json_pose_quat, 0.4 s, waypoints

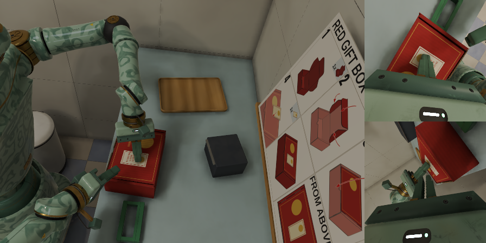R 500 -94 128, 50 81 -32, -40 -11 -91, 6. L 553 -13 89, 14 -41 -90, -95 -31 -1, 0. Base. Camera 660 -527 919, 2 63 -77, 99 9 9
{"right": {"position": [0.500, -0.094, 0.128], "rotation": [0.579, -0.740, 0.333, -0.078], "gripper": 0.006}, "left": {"position": [0.553, -0.013, 0.089], "rotation": [0.126, 0.790, -0.573, 0.181], "gripper": 0.000}, "base": [0.000, 0.000, 0.000]}

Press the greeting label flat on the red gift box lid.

{"right": {"position": [0.523, -0.132, 0.148], "rotation": [0.583, -0.758, 0.291, -0.046], "gripper": 0.008}, "left": {"position": [0.553, -0.013, 0.093], "rotation": [0.126, 0.789, -0.574, 0.180]}, "base": [0.000, 0.000, -0.001]}
